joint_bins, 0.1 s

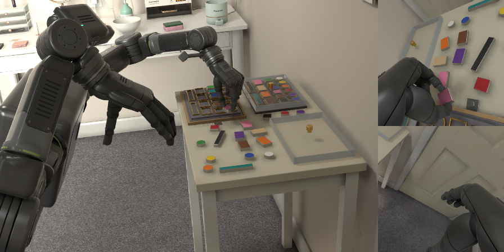R joints 164 76 -78 119 -72 111 -133, 368 -329 263, 0 0 -100, 100 0 0, 96, tips 15 -12 123, 21 106 124, 4 106 125, -13 107 122, -28 104 102. L joints 119 63 -85 101 103 -64 -10, 581 242 56, 2 -2 -100, -66 75 -2, 11, tips 15 -29 125, 15 -65 126, 7 -44 64, -10 -41 57, -22 -41 52. Torso joints 74. Base. Camera 478 -1168 684, -1 90 -44, 100 -2 -8

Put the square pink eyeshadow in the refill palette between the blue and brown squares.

128 128 128 128 128 128 128 255 128 128 128 128 128 128 128 128 128 128 128 128 128 128 128 129 133 127 133 119 128 144 0 128 128 128 128 128 128 128 128 128 128 128 128 128 128 128 128 128 128 128
